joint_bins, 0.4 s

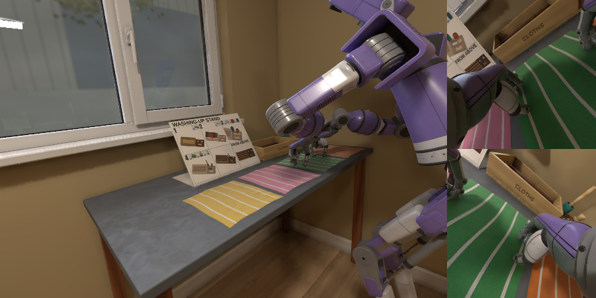R joints 32 30 -37 126 3 -82 43, 411 -108 16, -2 0 -100, 100 6 -2, 34, tips 15 23 124, 24 74 126, 7 71 125, -10 40 66. L joints 79 41 -95 126 13 -86 95, 399 85 16, -2 0 -100, -100 -6 2, 33, tips 15 -24 124, 24 -74 126, 7 -69 125, -10 -40 66. Torso joints 419. Base. Camera -180 970 329, 78 -59 -21, -61 -79 -8

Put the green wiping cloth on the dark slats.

128 128 128 128 128 128 128 66 127 132 128 128 129 128 128 123 128 128 128 128 128 128 128 128 128 128 128 62 128 124 128 127 123 128 128 133 128 128 128 128 128 128 128 128
